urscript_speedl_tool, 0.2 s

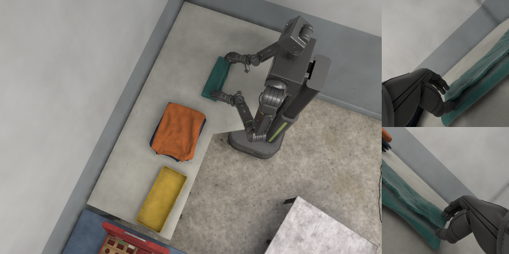R 206 1991 1065, -51 84 18, -79 -55 27, 28, tips 12 20 105, 18 60 106, 3 60 105, -11 59 103, -24 61 93. L 109 1990 810, -49 84 24, 75 54 -37, 27, tips 13 -19 104, 18 -59 105, 4 -58 105, -11 -57 103, -24 -61 92. Base. Camera 2825, -3 96 28, 100 3 0

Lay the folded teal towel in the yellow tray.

speedl(in_tool([0.003, -0.005, -0.007, 0.07, 0.00, 0.00]), a=5) # right
rq_move(157) # right
set_thumb([0.000, 0.014, 0.000]) # right
set_index([0.003, -0.021, 0.005]) # right
set_middle([0.000, -0.010, 0.003]) # right
set_ring([0.002, 0.003, -0.005]) # right
set_little([0.001, 0.006, -0.002]) # right
speedl(in_tool([0.003, 0.016, -0.010, -0.10, -0.05, -0.01]), a=5) # left
rq_move(155) # left
set_thumb([-0.001, -0.016, 0.005]) # left
set_index([-0.002, 0.008, 0.005]) # left
set_middle([0.000, 0.008, 0.005]) # left
set_ring([0.001, -0.013, -0.005]) # left
set_little([0.000, 0.000, 0.000]) # left
set_base([0.000, 0.000, 0.00])
